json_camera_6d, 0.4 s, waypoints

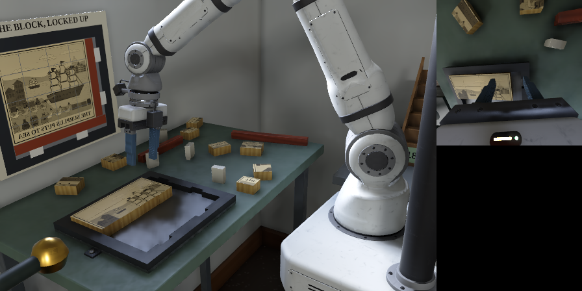R -175 26 984, -7 96 26, 57 -17 80, 60. Base. Camera 461, -4 -93 -37
{"arm": {"position": [-0.175, 0.026, 0.984], "rotation": [-0.817, -0.204, 0.539, 0.572, -0.170, 0.803], "gripper": 0.060}, "base": [0.000, 0.000, 0.000]}

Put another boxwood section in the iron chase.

{"arm": {"position": [-0.239, -0.002, 1.062], "rotation": [-0.795, -0.253, 0.552, 0.605, -0.263, 0.751], "gripper": 0.060}, "base": [0.000, 0.000, 0.000]}
